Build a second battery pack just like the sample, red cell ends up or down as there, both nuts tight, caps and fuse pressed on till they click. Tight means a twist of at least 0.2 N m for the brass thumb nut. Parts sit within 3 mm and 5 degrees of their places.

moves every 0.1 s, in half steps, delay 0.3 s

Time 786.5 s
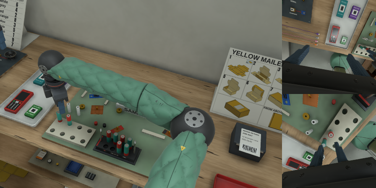C544 R434695426500600499545499410032e542637356 L371648460500600500594500466110e284646385

R501504497
hold
hold
R501510497
R501522497
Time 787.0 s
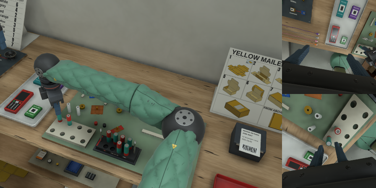C544 R431700428500600500545500410032e537640360 L371647459500600500594500466110e284646385

R501524497
R501518497e490512507
R501508497e490510507
Re492510506
hold
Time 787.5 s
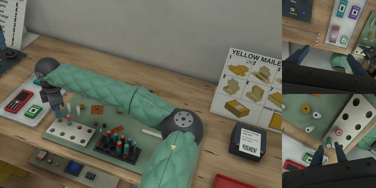C544 R430705428500600500545500410032e537642360 L371648460500600500594500466110e284646385

R501496497500500500468
hold
hold
hold
hold
hold
